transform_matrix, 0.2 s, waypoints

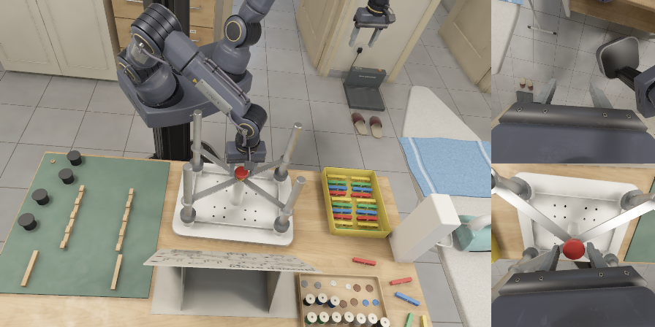R 517 -97 191, 1 0 -100, -47 -88 -1, 54. L 365 506 382, 0 0 -100, -46 -89 0, 65. Base. Camera 981 -544 1061, -44 43 -79, 57 81 13
right matrix: 0.884 -0.468 0.010 0.517 -0.468 -0.884 0.001 -0.097 0.009 -0.006 -1.000 0.191; gripper: 0.054
left matrix: 0.886 -0.464 0.002 0.365 -0.464 -0.886 -0.001 0.506 0.002 0.000 -1.000 0.382; gripper: 0.065
base: 0.000 0.000 0.000

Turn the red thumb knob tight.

right matrix: 1.000 0.028 -0.001 0.517 0.028 -1.000 0.002 -0.098 -0.001 -0.002 -1.000 0.190
left matrix: 0.886 -0.464 0.002 0.365 -0.464 -0.886 0.001 0.506 0.001 -0.001 -1.000 0.382
